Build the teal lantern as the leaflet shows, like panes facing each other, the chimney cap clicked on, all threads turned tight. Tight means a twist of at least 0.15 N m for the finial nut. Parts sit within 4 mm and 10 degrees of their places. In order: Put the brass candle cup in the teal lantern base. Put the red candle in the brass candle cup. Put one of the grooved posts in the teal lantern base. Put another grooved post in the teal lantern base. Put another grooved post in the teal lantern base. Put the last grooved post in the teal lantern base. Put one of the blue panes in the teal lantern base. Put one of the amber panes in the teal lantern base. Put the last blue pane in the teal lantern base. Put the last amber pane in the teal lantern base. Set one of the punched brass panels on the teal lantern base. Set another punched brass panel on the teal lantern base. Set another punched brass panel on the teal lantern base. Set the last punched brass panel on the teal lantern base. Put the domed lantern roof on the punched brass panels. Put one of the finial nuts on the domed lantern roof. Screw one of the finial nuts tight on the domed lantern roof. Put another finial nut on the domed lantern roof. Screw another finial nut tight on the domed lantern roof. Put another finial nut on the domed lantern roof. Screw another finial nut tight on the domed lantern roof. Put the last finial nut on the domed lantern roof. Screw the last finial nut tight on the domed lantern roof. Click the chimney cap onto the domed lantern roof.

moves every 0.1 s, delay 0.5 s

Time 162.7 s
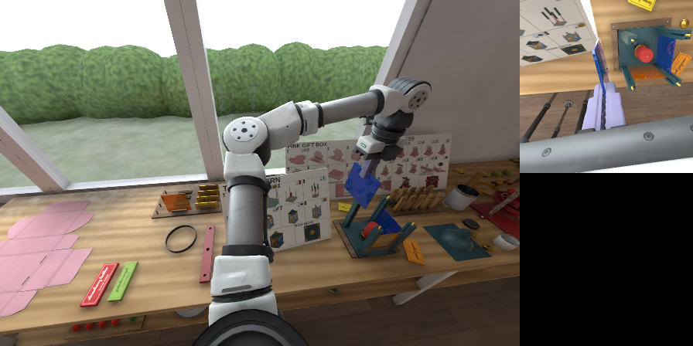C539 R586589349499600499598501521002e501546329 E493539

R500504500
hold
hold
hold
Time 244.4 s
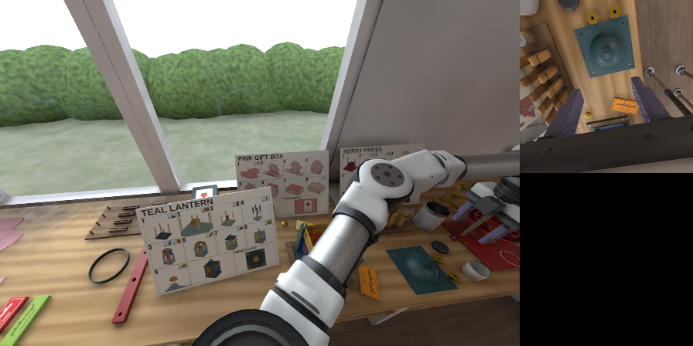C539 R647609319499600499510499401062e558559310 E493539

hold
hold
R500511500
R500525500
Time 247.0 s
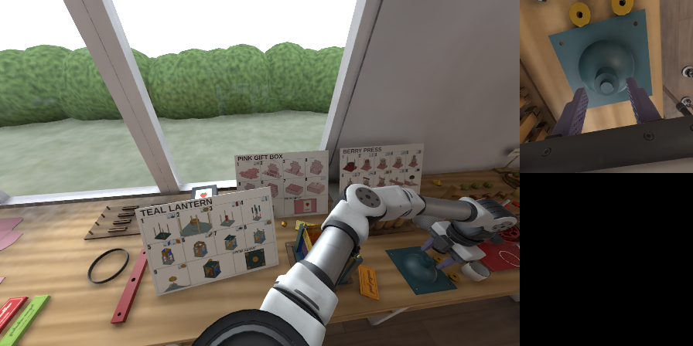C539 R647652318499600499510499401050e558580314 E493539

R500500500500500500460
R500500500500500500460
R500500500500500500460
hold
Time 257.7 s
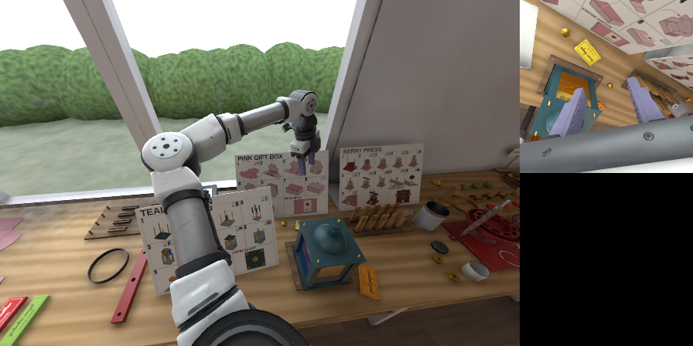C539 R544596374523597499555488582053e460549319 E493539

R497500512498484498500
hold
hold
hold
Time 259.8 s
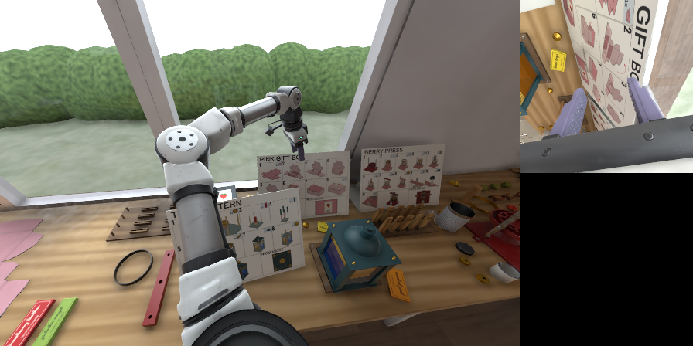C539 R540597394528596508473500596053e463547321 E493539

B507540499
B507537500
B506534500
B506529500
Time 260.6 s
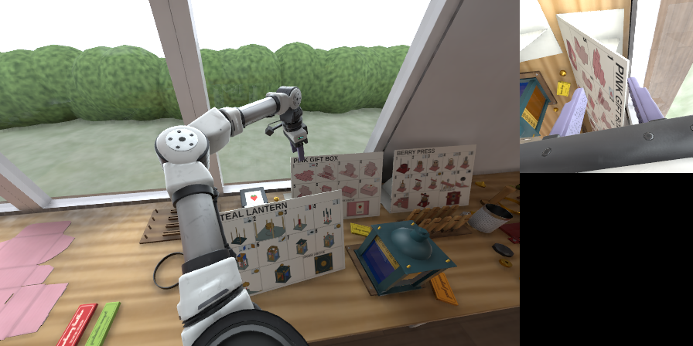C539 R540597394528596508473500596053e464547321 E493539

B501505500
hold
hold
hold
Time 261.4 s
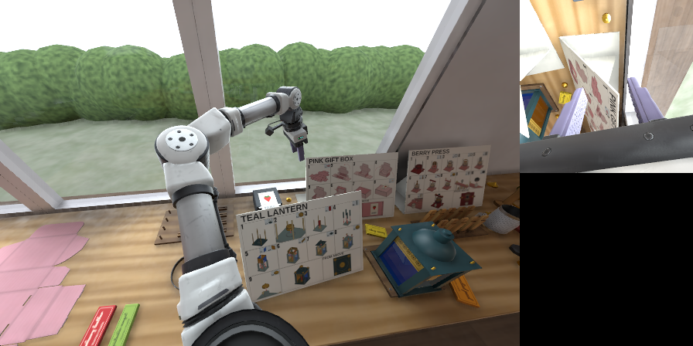C539 R540597394528596508473500596053e465547321 E493539

R497538512
R498544507
R499542503
R500534501
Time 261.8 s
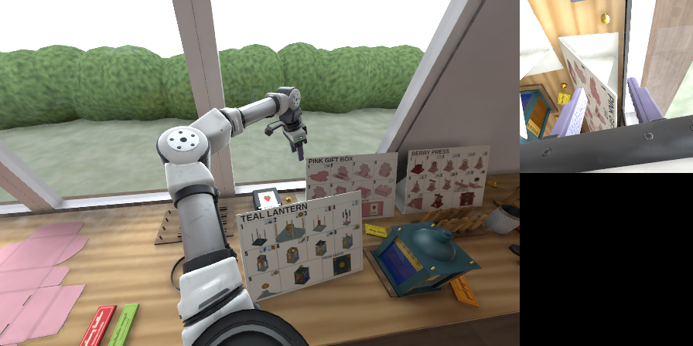C539 R539599397528596508472500596053e466549322 E493539

R500524500
R500512500
hold
R500500500
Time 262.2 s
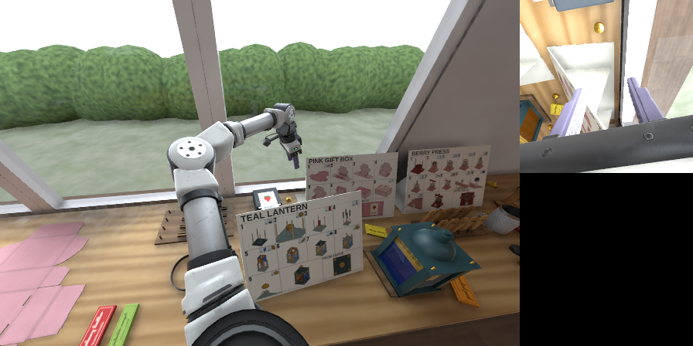C539 R538615400528596507472501596053e466557325 E493539

hold
R500502500500500500493
R500509500
R501519499
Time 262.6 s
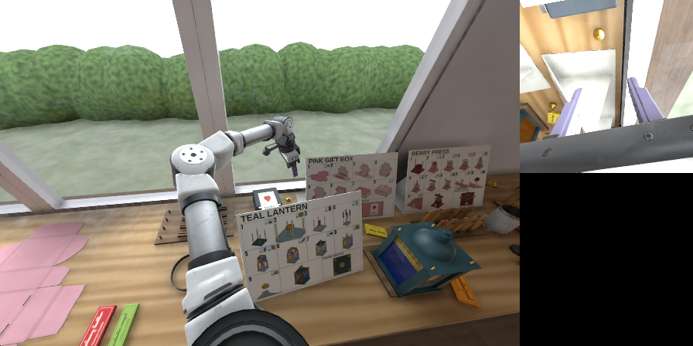C539 R538622400528596508472500596053e465559326 E493539

R501530499
R502536499
R501539498
R501537498
R501530499
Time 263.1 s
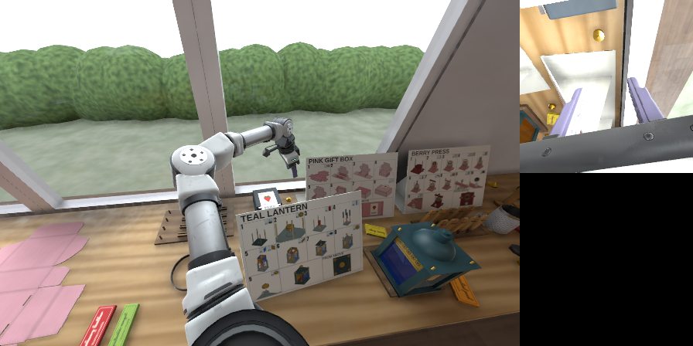C539 R538626400528596508472500596046e465561326 E493539

R501522500
R500512500
hold
hold
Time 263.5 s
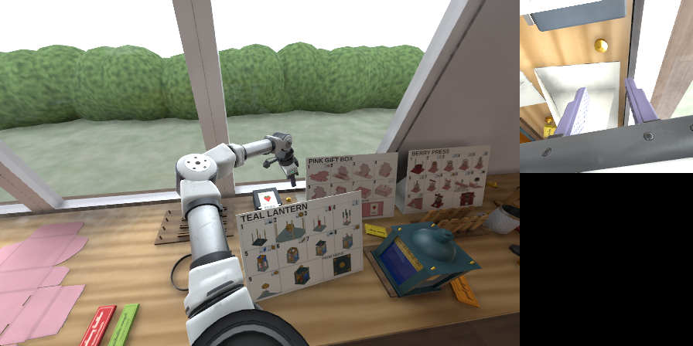C539 R538639399528596508472501596046e465566327 E493539

R500511500500500500494
R500523500500501500500
R500531500
R500532500500501500500
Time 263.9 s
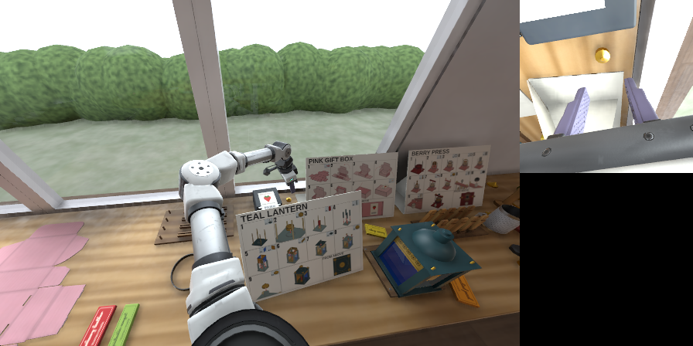C539 R539647399528596508472501596046e465571328 E493539

R501529499500501501500
R500523500
R500519500
R499517500
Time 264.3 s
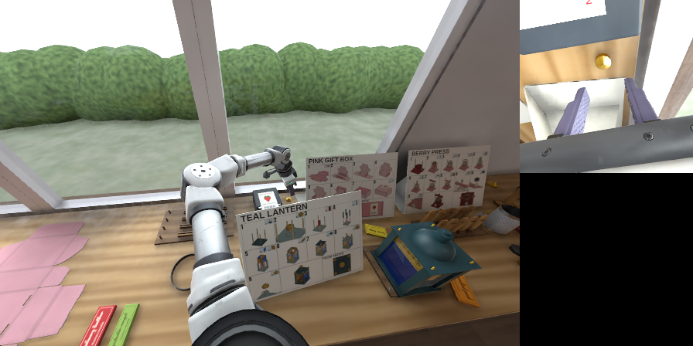C539 R539653399528596507473501596044e465574328 E493539

R500511500
hold
hold
R500500500500500500460
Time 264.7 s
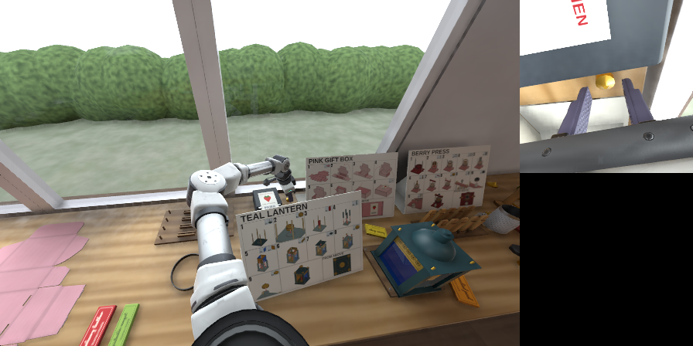C539 R539664399528596507474501597040e467580329 E493539

R500500500
hold
hold
hold
hold
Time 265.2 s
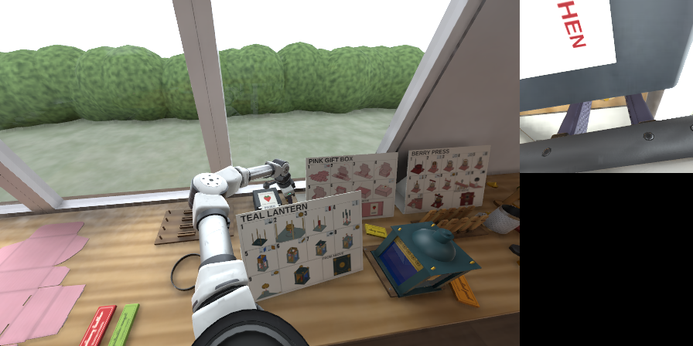C539 R539668399528596507474501596040e468583329 E493539

hold
hold
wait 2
R500488500
R500475500
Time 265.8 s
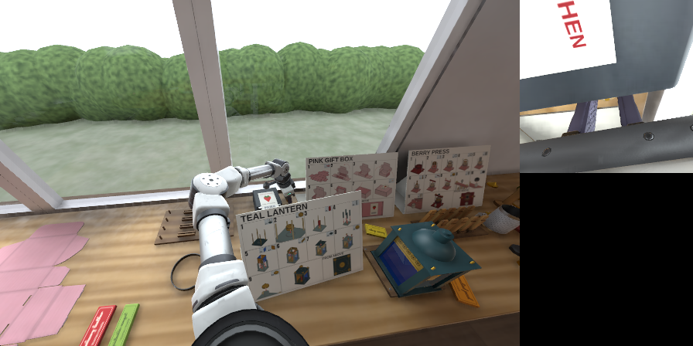C539 R539668399528596507474501596024e468583329 E493539

R500459500
R500450499
R500444499
R501444499
R501444499
R500443500e499477495
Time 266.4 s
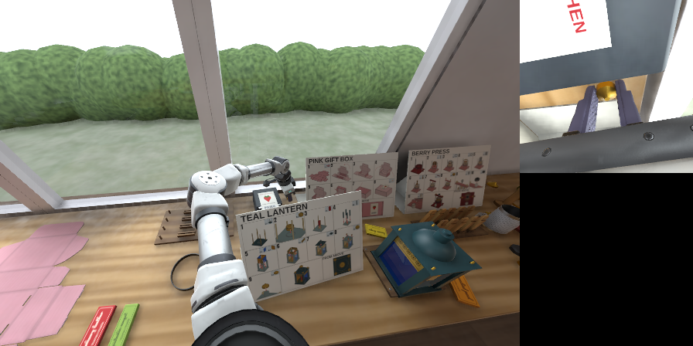C539 R539661399528596507474500596024e467577329 E493539

R500443500e501477495
R500444499
R502444497500502499500
R505445494500506499500
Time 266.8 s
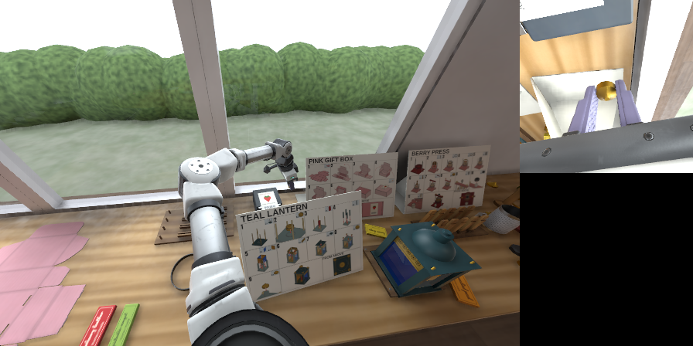C539 R539641399528596507474500596024e465568327 E493539

R514452486500516500500
R525463475499526501500
R533478466499526500500
R538490461500522500500
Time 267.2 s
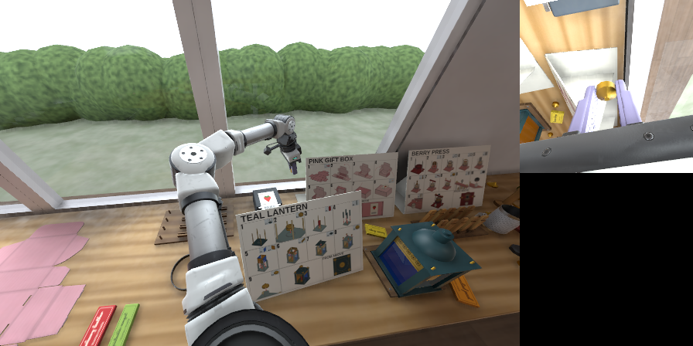C539 R539618399528596507474500596024e466557325 E493539

R540496459500521500500
R542499459500522500500
R543500461499523500500
R543501462499523500500
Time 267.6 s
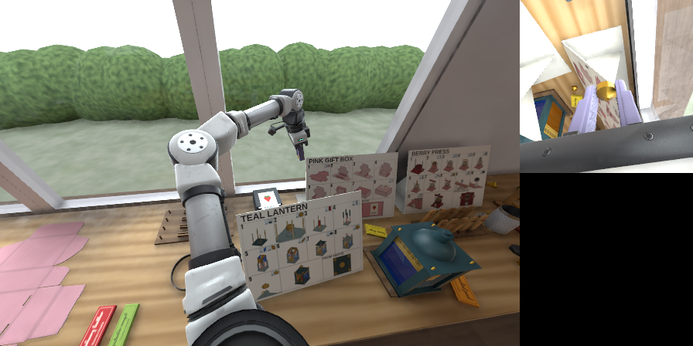C539 R544598393529596501495501600024e470550324 E493539

R544500464500523500500
R546500466500523499500
R547500468500523499500
R548501469500522500500
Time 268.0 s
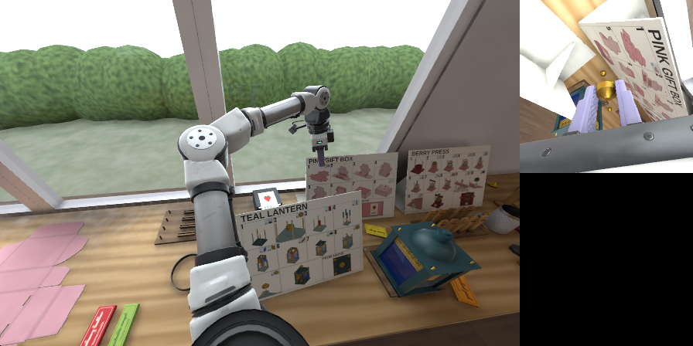C539 R563595375527596491531500595024e477549326 E493539

R548502469500521500500
R547503469500522500500
R547505470500524499500
R547508471500525499500
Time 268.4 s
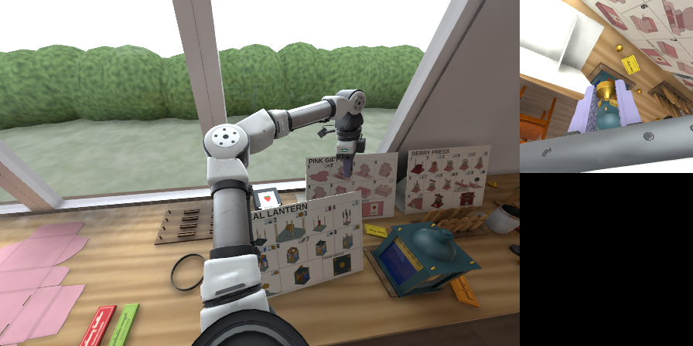C539 R582595360523596481561501579024e491550330 E493539

R548511474500525500500
R549512477500524500500
R551512482500523500500
R549512487501521499500
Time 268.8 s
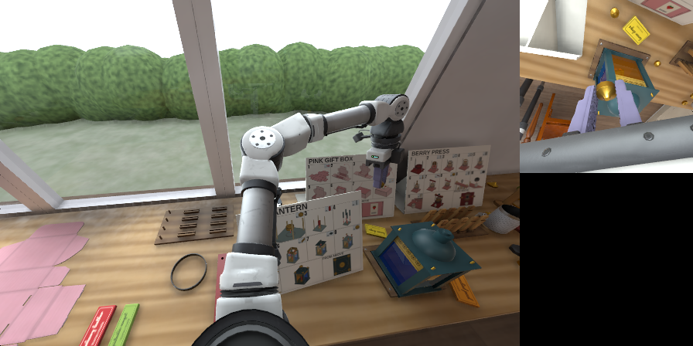C539 R599596349517596476580501560024e506552330 E493539

R538510491501516499500
R524507495501510500500
R517505498501508500500
R516505498500507500500
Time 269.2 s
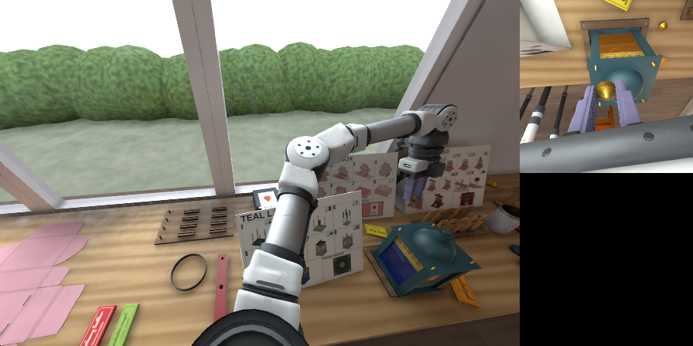C539 R622600337506595470597501523024e538558324 E493539

R517506498500507500500
R515509497500507500500e544512453
R510514496501505500500e536513459
R505516497e515510483
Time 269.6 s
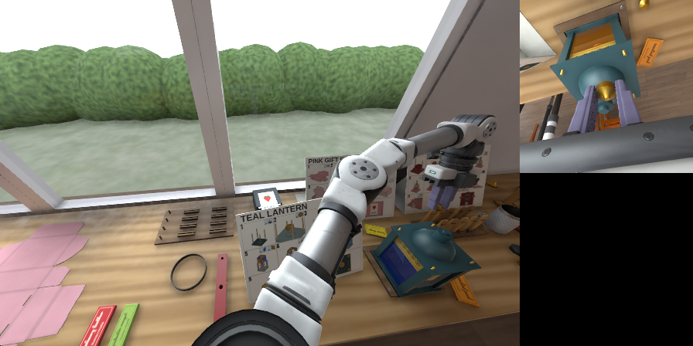C539 R635604334500595470600501503024e553561316 E493539

R502509500501501500500e501504500
hold
hold
hold
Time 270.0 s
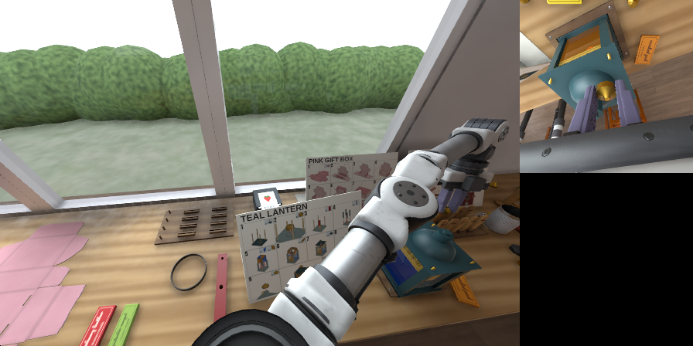C539 R642606333498595469600500492024e569565301 E493539

hold
R501510502e497504505
R502520502
R502525503e501513502
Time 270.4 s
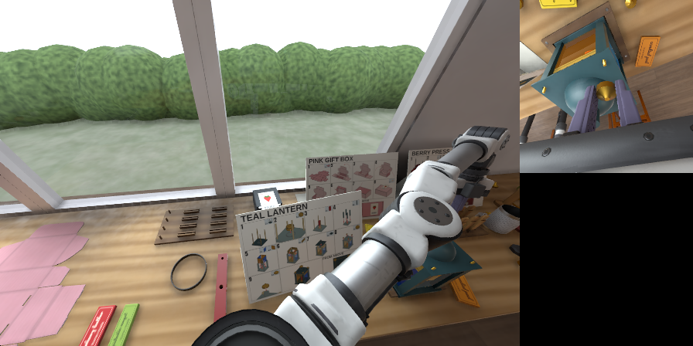C539 R643611332497595470599500490024e573567297 E493539

R502521502e499511503
R502513501e498507503
Re498502502
hold
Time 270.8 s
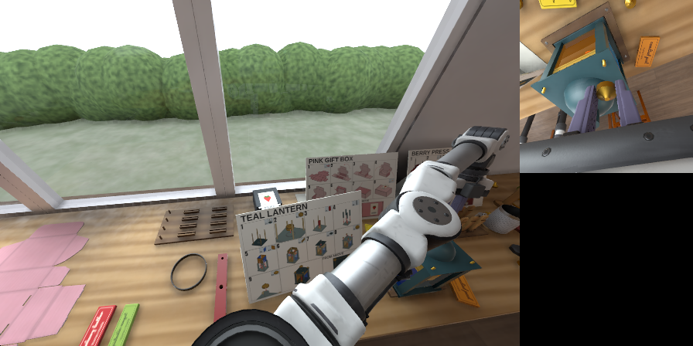C539 R644613333497595470600500490024e572569299 E493539

hold
hold
R499500500e492501509
hold
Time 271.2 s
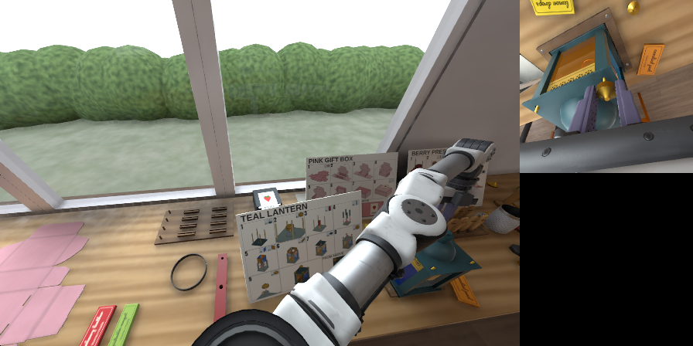C539 R644620334497595470600500490024e572572299 E493539

R498500500
R500499499
hold
hold
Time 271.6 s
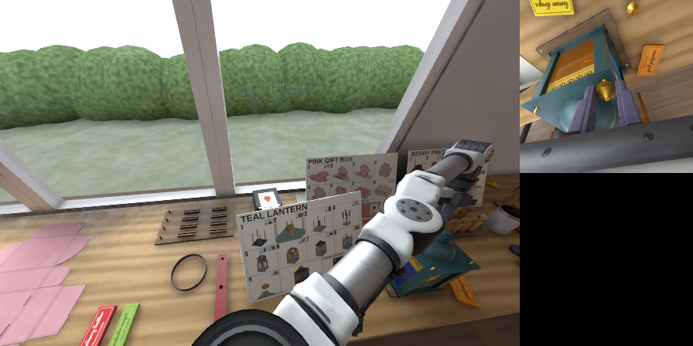C539 R644621334497595470600500490024e572572299 E493539

R500503500
R500505500
R499505500
R500504501
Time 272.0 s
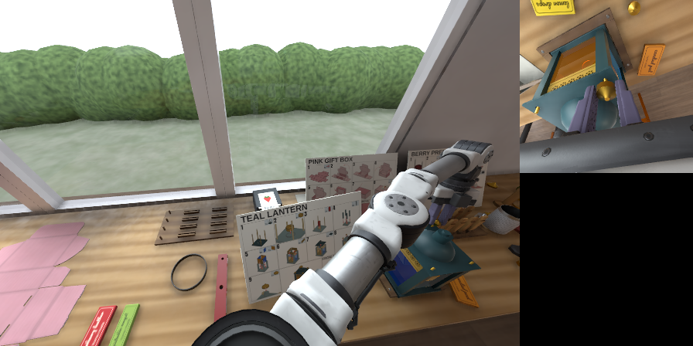C539 R644621333497595470600500490024e570573302 E493539

R500503501
hold
hold
hold
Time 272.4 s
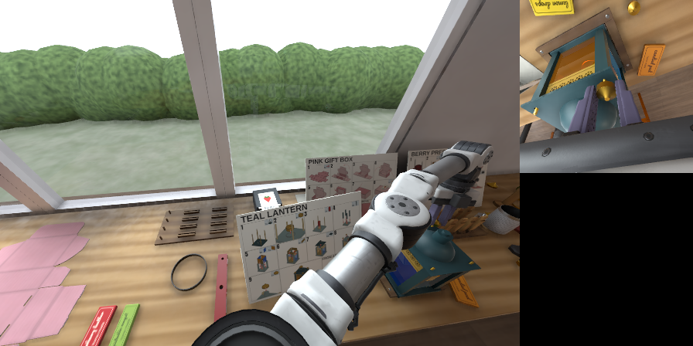C539 R644622333497595470599500490024e570573303 E493539

R500501501
R500502501500500500512
R500502501
hold
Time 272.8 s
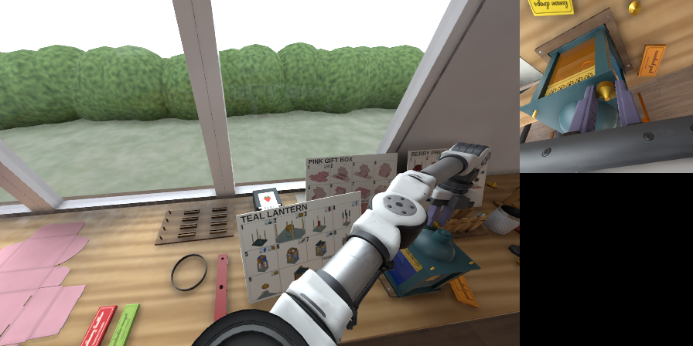C539 R644623333497595470599500490024e569574303 E493539

hold
hold
hold
R501500500501500500500
R501500500506500499500
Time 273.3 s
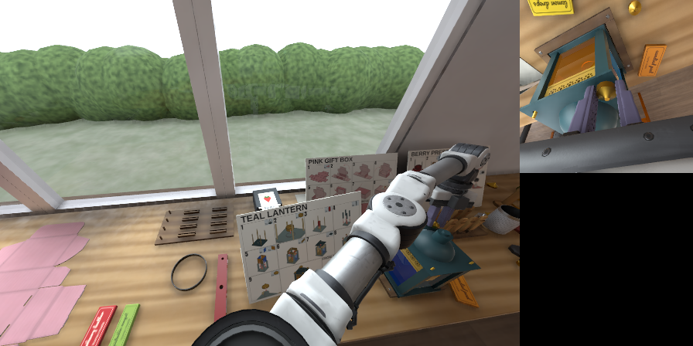C539 R644624333497595470599500490024e569574303 E493539

R500500500511500499500
R499501501514500498500
R500500500514500498500
R500500500513500499500
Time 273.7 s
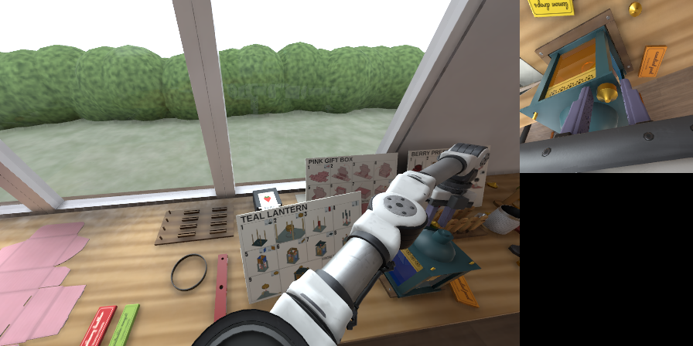C539 R644624334497595470599500490036e569574303 E493539

R500499500512497499500
R500500501507480500500
R500500500502463500500
R500500500500454500500
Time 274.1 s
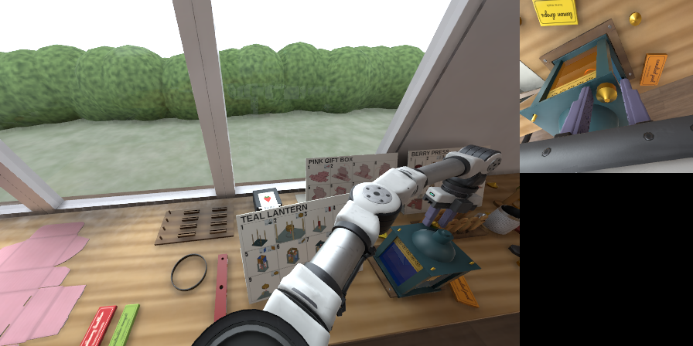C539 R644624334499599486599500490036e559573313 E493539

R500500500500452500500
R500500500500451500500
R500500500500454500500
R500500500500471500500
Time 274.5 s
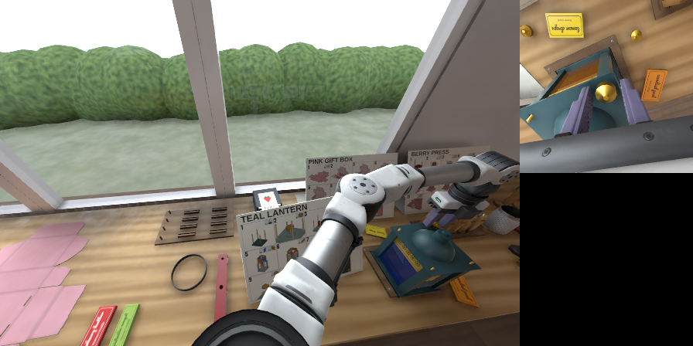C539 R644624334500600499600500509036e556572316 E493539

R500500500499489500500
hold
R500500500500500500464
hold
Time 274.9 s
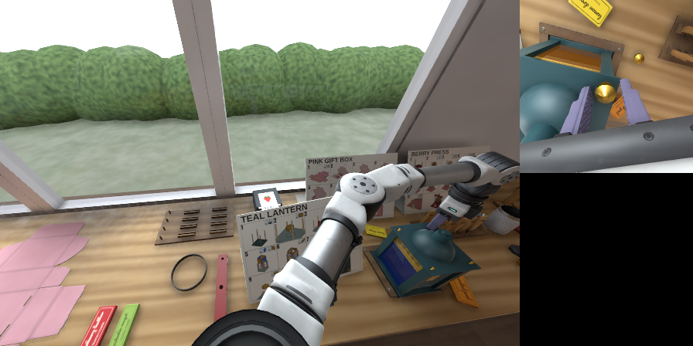C539 R644624334500600500577500564036e556571316 E493539

hold
hold
hold
hold
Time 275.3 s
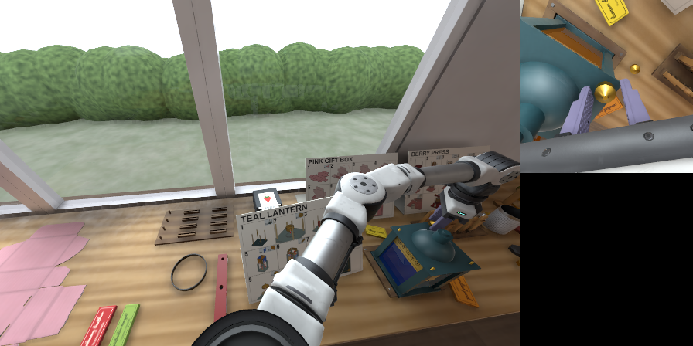C539 R644624334500600499558501581036e556571316 E493539

hold
hold
R501500501500523500500
R501500501500546500500
